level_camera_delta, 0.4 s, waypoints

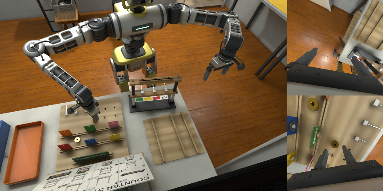R -252 819 420, 0 100 0, -71 0 71, 46. L 394 644 578, 0 100 0, -92 0 -39, 110. Base. Camera 898, 2 83 56, 100 -3 0

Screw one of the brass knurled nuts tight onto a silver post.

R498544498500506500500 L500500500 B500500500
